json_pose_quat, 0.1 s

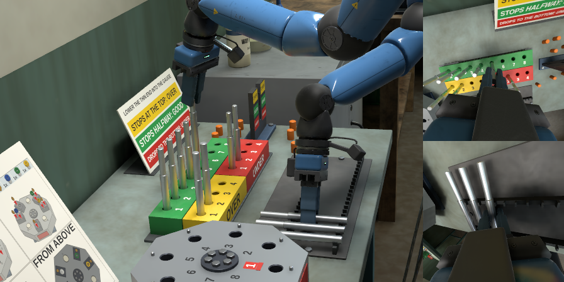R 334 120 21, 4 39 -92, -9 -91 -39, 18. L 595 -58 207, 24 -12 -96, -45 -89 0, 12. Base. Camera 219 1328 681, 22 -90 -37, -98 -21 -8
{"right": {"position": [0.334, 0.120, 0.021], "rotation": [0.201, -0.978, 0.050, -0.010], "gripper": 0.018}, "left": {"position": [0.595, -0.058, 0.207], "rotation": [0.032, 0.964, -0.229, 0.131], "gripper": 0.012}, "base": [0.000, 0.000, 0.000]}

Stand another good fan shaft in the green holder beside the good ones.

{"right": {"position": [0.333, 0.120, 0.022], "rotation": [0.201, -0.978, 0.050, -0.011], "gripper": 0.000}, "left": {"position": [0.595, -0.058, 0.208], "gripper": 0.007}}
